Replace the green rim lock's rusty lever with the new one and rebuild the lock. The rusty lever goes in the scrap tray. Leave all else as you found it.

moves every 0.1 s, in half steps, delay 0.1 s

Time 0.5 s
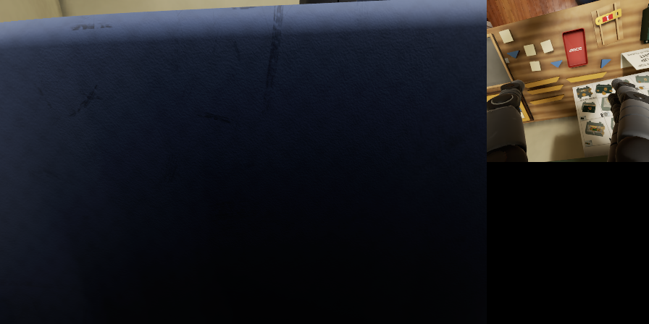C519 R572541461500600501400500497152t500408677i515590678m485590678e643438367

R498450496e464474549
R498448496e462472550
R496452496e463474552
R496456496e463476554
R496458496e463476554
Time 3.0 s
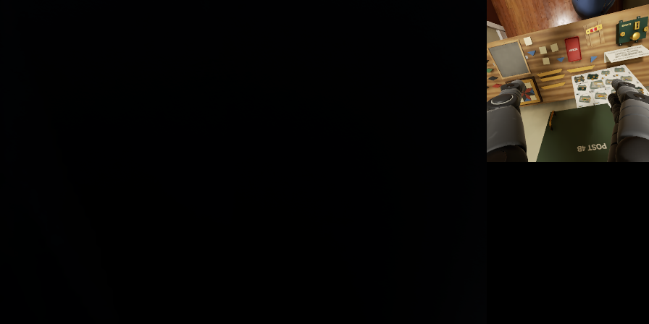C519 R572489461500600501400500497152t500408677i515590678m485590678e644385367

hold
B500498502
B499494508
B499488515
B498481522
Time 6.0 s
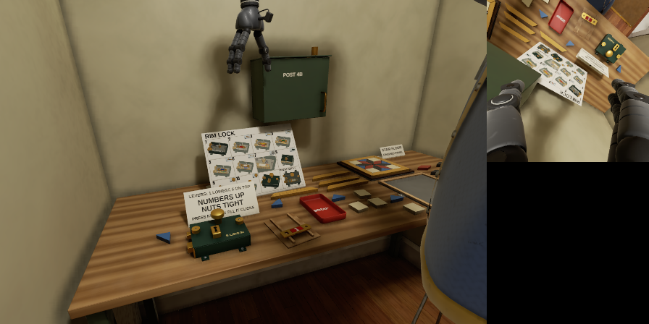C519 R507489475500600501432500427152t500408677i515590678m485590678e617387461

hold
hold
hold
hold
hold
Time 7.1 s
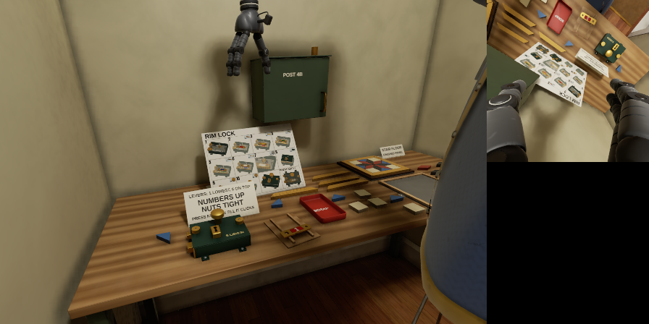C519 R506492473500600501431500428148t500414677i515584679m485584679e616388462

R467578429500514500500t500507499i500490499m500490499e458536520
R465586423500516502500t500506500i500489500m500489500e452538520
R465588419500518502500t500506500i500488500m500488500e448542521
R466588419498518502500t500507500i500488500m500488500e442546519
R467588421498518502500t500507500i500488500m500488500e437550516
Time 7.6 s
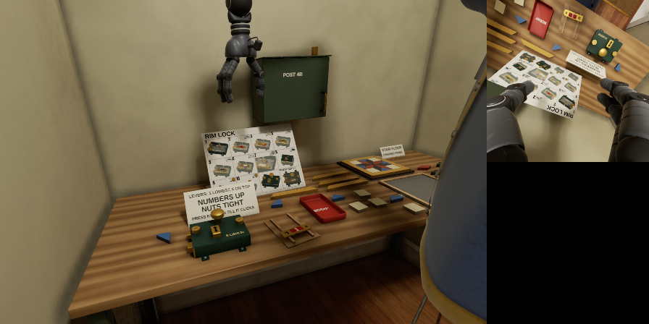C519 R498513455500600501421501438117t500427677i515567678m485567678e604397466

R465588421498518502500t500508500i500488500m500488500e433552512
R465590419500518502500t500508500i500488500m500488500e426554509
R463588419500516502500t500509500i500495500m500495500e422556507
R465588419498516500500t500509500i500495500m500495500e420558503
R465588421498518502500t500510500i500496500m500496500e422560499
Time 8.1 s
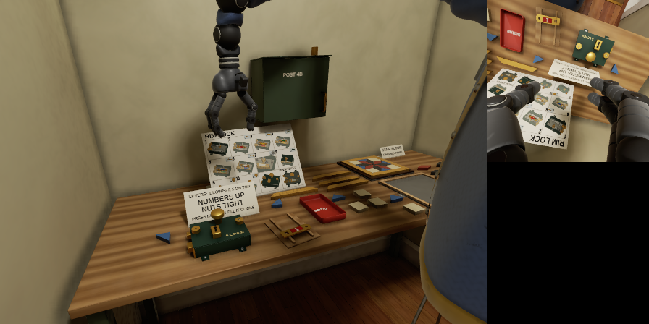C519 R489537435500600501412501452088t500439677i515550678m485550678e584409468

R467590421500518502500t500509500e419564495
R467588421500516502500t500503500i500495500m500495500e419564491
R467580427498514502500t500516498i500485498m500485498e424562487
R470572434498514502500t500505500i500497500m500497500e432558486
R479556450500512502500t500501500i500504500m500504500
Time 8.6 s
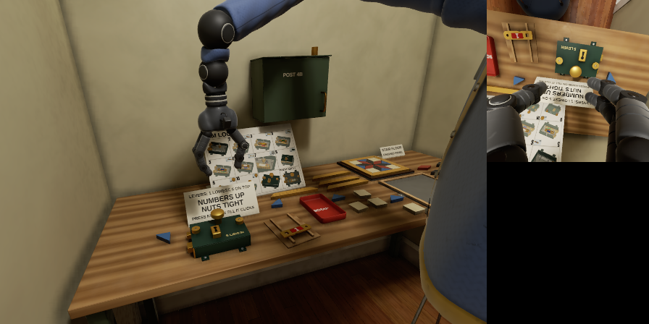C519 R480561415501600500406501466067t500453676i515541678m485541678e562423465

R487536465500508502500t500495501i500508501m500508501
R494516480
hold
hold
hold
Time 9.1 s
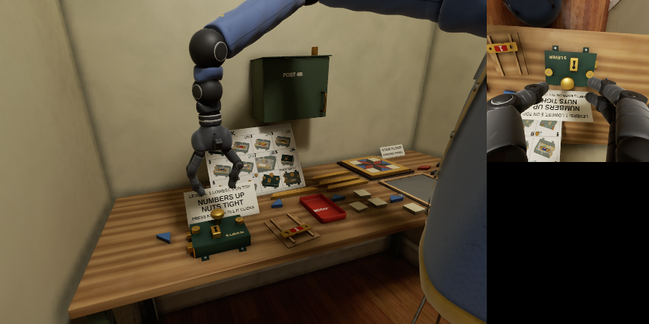C519 R477570407500600500404500472069t500453677i515545678m485545678e554430463

hold
hold
R500496496
hold
R500496496
hold
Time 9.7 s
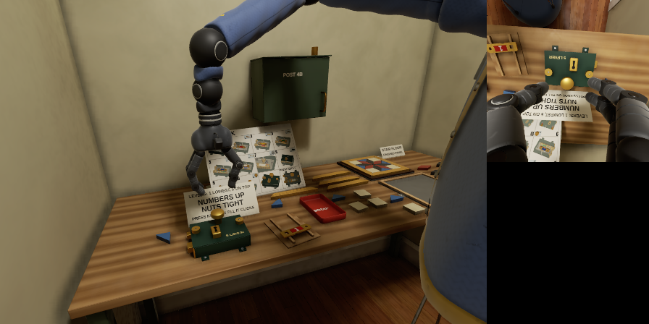C519 R476569407500600500404500472069t500453677i515545678m485545678e554430463

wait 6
R498512504t500503500i500498500m500498500
R497528512t500509498i500493499m500493499
R494550525500500498500t500505499i500496499m500496499
R493566531t500498500i500501500m500501500e491548511
R495576529i500503501m500503501e489552509
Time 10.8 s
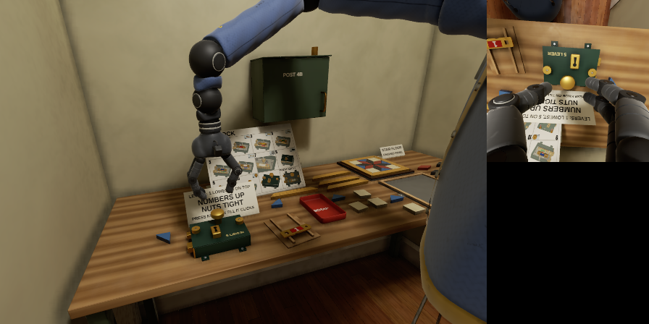C519 R475577411501600500404501472059t500459676i515541677m485541677e553435464

R496574524e489552509
R497562512e489548507
R500548502e490540505
R502538496e492532503
R502530498
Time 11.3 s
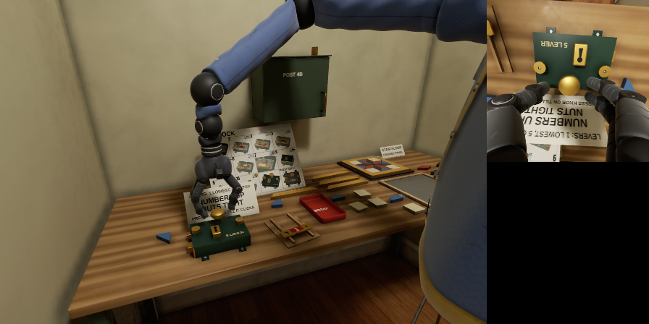C519 R475594416501600500404501472066t500455676i515544678m485544678e550446465

R500516498
hold
hold
hold
Rt500505500i500495500m500495500
hold
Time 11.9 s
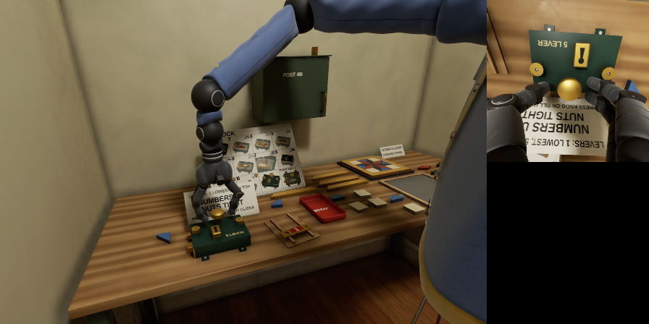C519 R475598416500600500404500472066t500455676i515544678m485544678e549449466

Rt500505500i500495500m500495500
Rt500505500i500495500m500495500
Rt500505500i500494500m500494500
Rt500505500i500494500m500494500
Rt500505500i500494500m500494500
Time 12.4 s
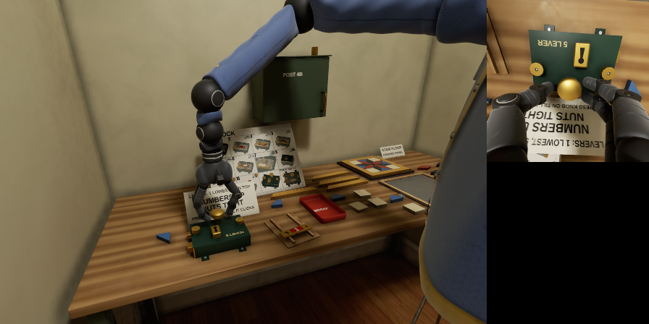C519 R475598416500600500404500472050t500463677i515535678m485535678e549449466

Rt500505500i500494500m500494500
Rt500505500i500494500m500494500
Rt500505500i500494500m500494500
Rt500505500i500499500m500494500
Rt500501500m500499499
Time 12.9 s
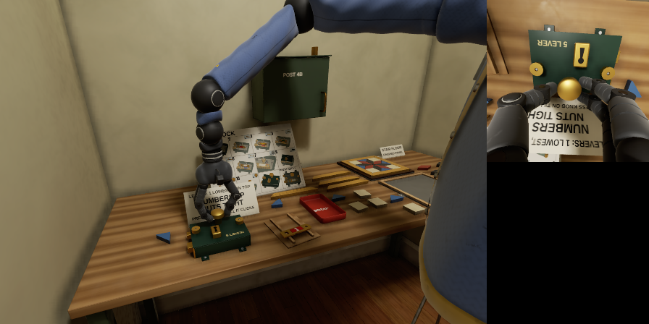C519 R475598415500600500404500472035t500470677i515529679m485527679e549449466

Rt500515495i500487496m500488496
Rt500527489i500476492m500478492
Rt500529487i500474490m500476491
Rt500529488m500476492
Ri500475491
hold
Rm500477491
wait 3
R502494496
hold
Rt500530486i500473490m500475490
Rt500534484i500470489m500472489
Rt500539480i500466486m500468486
R502488498
R502480496
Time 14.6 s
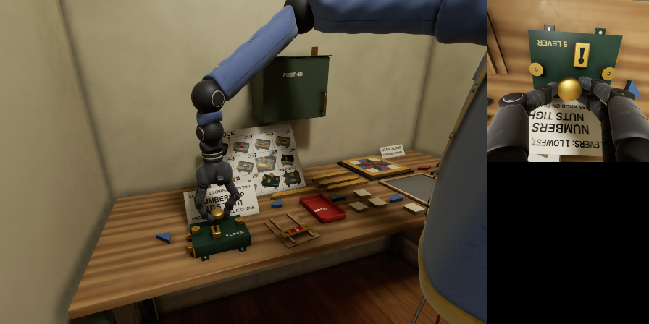C519 R475598416500600500404500472030t500473676i515527678m485525678e549450466

R502472496
R500470498t500537481i500468487m500469487
R500472498t500532485i500472489m500473489
R496466498t500528488i500475491m500477491
R480446500e499468490
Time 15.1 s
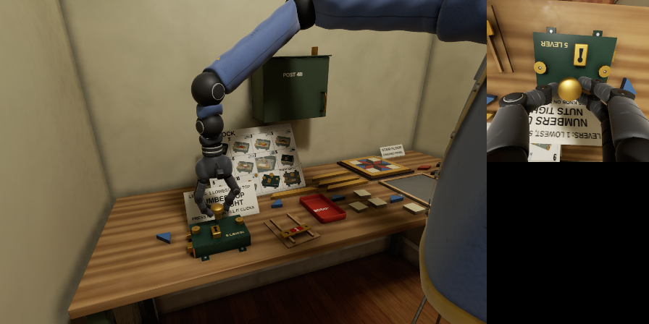C519 R475592416500600500404500472030t500474675i515527678m485525678e550446466

R460432504t500530487i500473491m500475491e490460481
R430444508t500534484i500470489m500472489e471474470
R407472513t500537481i500467486m500469487e450500462
R393490516t500539480i500466486m500467486e438514455
R389496516e433520452
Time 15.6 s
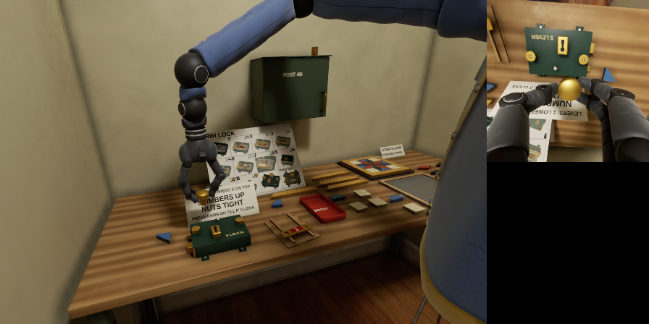C519 R461581418501600500404501472030t500474675i515527678m485525678e545440460

R389498516e433522448
R391498516e433526444
R393502516e430536440
R399514515e430542436
R419544513
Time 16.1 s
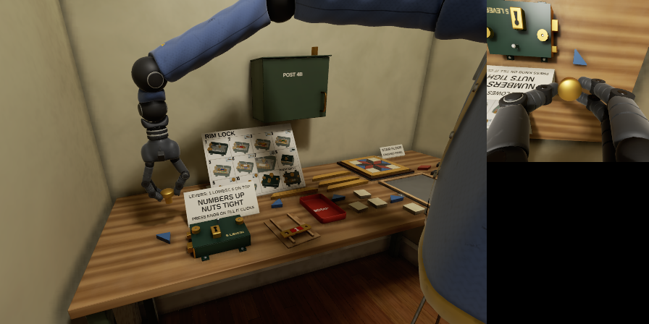C519 R432581423501600499404501472029t500474675i515527678m485525678e528445446

R443576509
R472592505
R492590499
R502570498
R504548498
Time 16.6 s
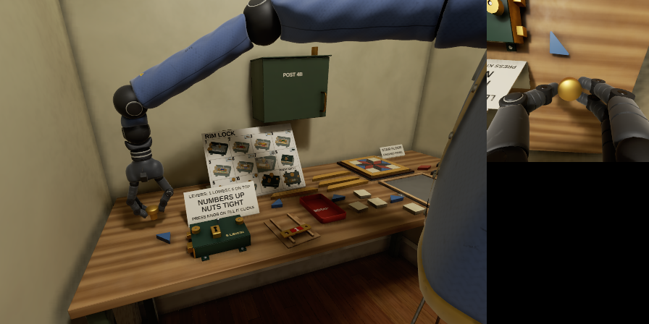C519 R419599425501600499404501472029t500474675i515527678m485525678e516462436

R504530498e496540498
R502522498e498540500
Re498528498
hold
R500502498
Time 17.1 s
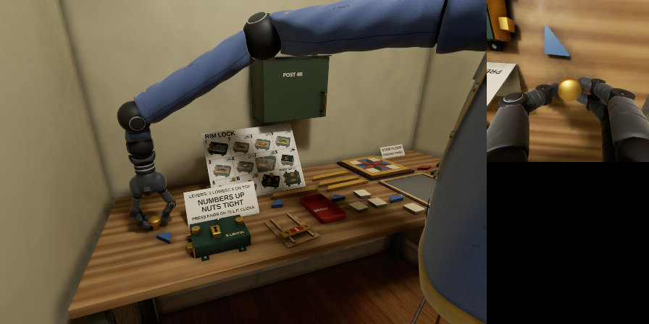C519 R419608425500600500404500472029t500474675i515527678m485525678e516470437

R502502496
Rt500530487i500474491m500475491
Rt500511497i500491498m500491498
Rt500499500i500501500m500501500
Rt500498500i500502500m500502500
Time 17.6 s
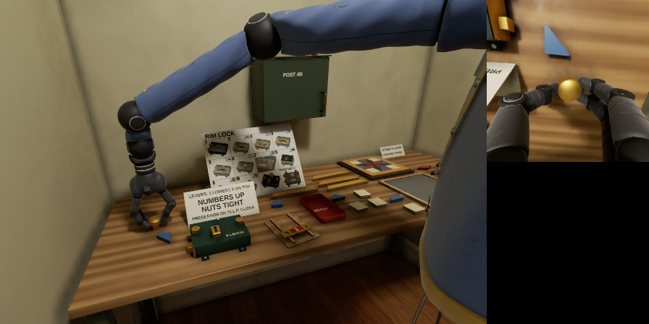C519 R419608425500600500404500472030t500474676i515527678m485525678e516470437

Rt500497500i500503500m500503500
Rt500497500i500503500m500504500
Rt500489500i500509500m500511500
Rt500491501
hold
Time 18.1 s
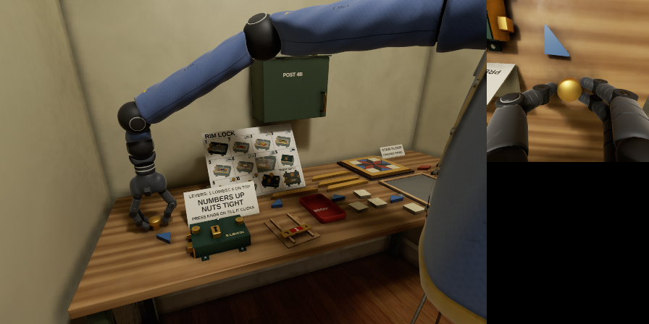C519 R419608425500600500404500472043t500467676i515533678m485531678e516470437

hold
R500484498t500499500
R500466498t500499500
R500438498
R504418498
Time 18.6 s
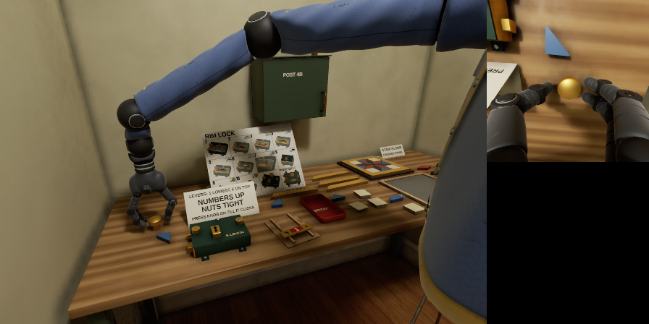C519 R419605425500600500404500472055t500461677i515539678m485538678e517468438

R518400494500506498500e517438512
R537394491500512498500e533432527
R569412486500522500500e553442549
R599444481500532500500e570464568
R617474479498538498500e575484572
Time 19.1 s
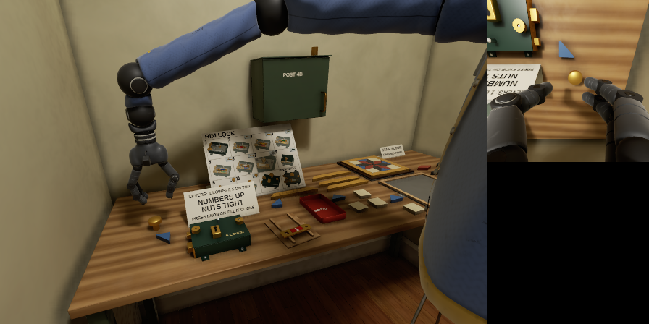C519 R427582423500600501402500480056t500460677i515539678m485538678e526451446

R620490477498540498500
R624498477498540498500
R624500475500540498500
R622500475500540498500e571510554
R622502475500540498500e571508550
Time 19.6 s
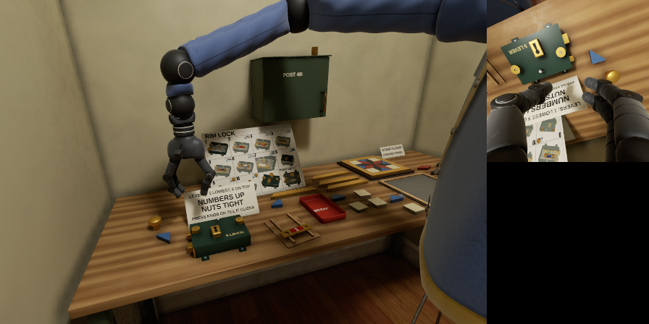C519 R458579418499600500401499515056t500460677i515539678m485538678e547450465

R624508475498540498500e571516548
R618518477498538498500e566522542
R593544482498530496500
R565564486500522496500
R533564491500512498500
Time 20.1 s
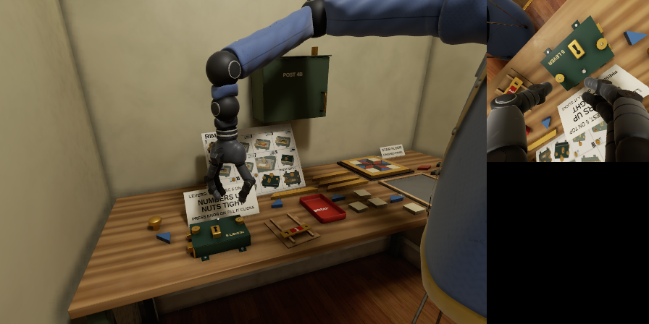C519 R488583413499600500412499547056t500460677i515539678m485538678e564453476

R514546495
R504524496
hold
hold
hold
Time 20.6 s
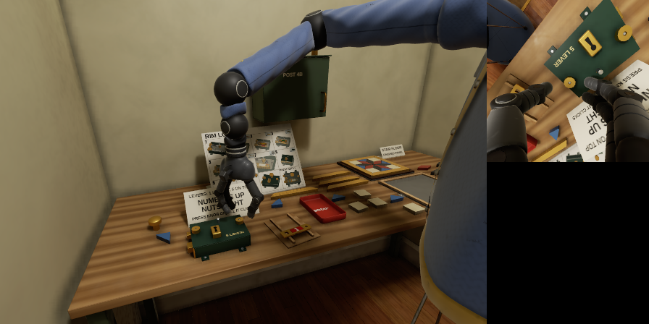C519 R492594412500600500415500552056t500460677i515539678m485538678e565462477

hold
hold
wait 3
R502512498
R500526498e496516500
R500532496
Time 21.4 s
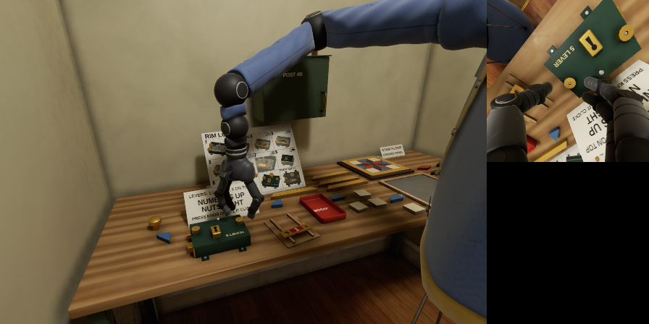C519 R493595412500600500414500552056t500460677i515539678m485538678e564462477

R500526496
R502524496
R500518498
R500512498
hold
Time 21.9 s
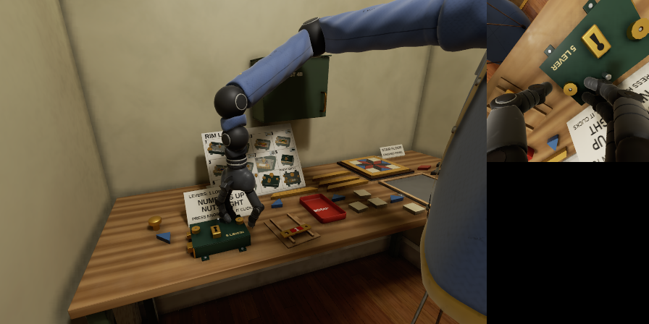C519 R492602412500600500414500552055t500460677i515538678m485538678e563467477

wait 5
Rm500501501
R502500498t500508500i500493501m500493501
R502494498t500503499i500498500m500498500
R502492496t500516496i500487497m500487497
Rt500531489i500476493m500475493
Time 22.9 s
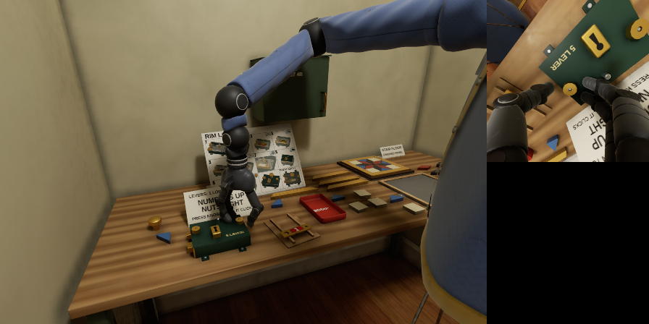C519 R492602412500600500414500552048t500465677i515535678m485535679e563467477

Rt500540482i500468489m500467489
Rt500493504i500502503m500503503
Rt500479510i500512506m500511505
Rt500491506i500504503m500503502
Rt500504500i500495499m500494499
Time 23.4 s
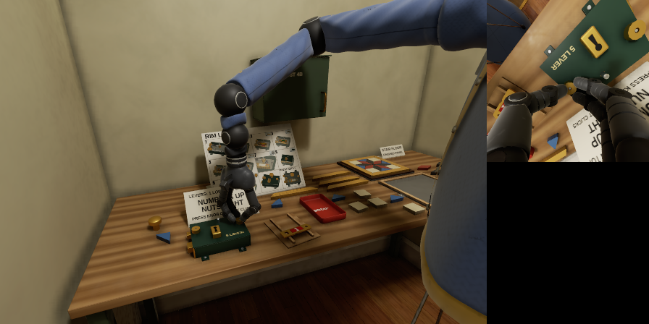C519 R492601412500600500414500552019t500481673i515522677m485523677e563466477

Rt500510497
Rt500508498i500494498m500493498
Rt500507498i500493498m500493498
Rt500508498i500493498m500492498
R500496498500482500500t500508497i500492498m500491497
R500496500500444500500t500509497i500491498m500490497e496482496
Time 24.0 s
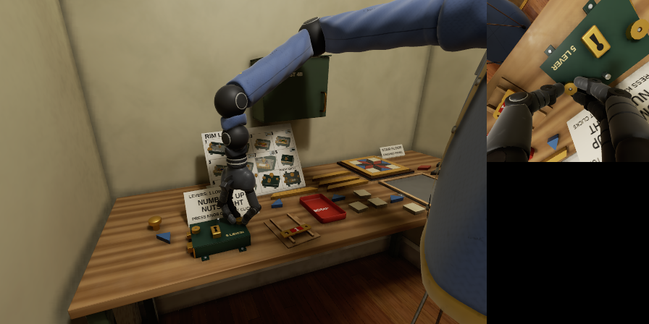C519 R492601412500600500414500552015t500483675i515520677m485520677e563467477

R500498500500412500500t500510496i500491497m500489497
R500498500500400498500t500512496i500491497
R500498500500400498500t500513495i500490497m500489497e489472491
R500498500500400500500t500514495m500488496
R500498498500400500500t500514494
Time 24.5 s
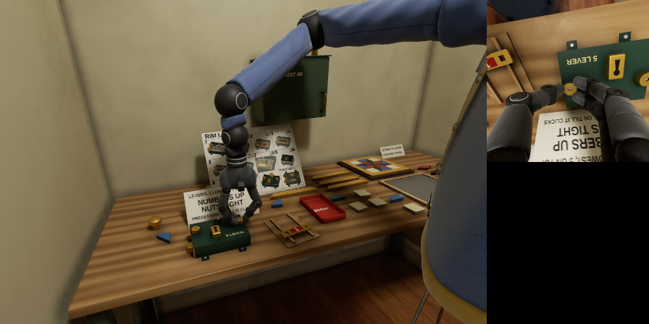C519 R492601413501600500402501483014t500483675i515518677m485519677e561461475

R500498498500398500500t500515493i500490496m500487495e489474489
R498498498500398498500t500516493i500489496
R498498496500398498500e485470485
R498498496500400500500t500518492i500488496m500485495
R497498494500400500500e487474487
